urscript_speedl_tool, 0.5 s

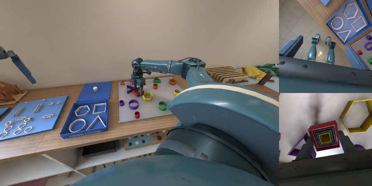R -9 439 551, 1 100 0, 58 0 -81, 63. L -385 157 211, 0 100 0, 70 0 72, 110. Base. Head -46 40. Camera 480, 0 64 76, 100 0 0

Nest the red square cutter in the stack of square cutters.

speedl(in_tool([0.000, 0.000, 0.013, 0.00, 0.00, 0.02]), a=5) # right
rq_move(85) # right
speedl(in_tool([0.000, 0.000, 0.000, 0.00, 0.00, 0.00]), a=5) # left
rq_move(0) # left
set_base([0.000, 0.000, 0.000])
set_head([0.00, 0.00])
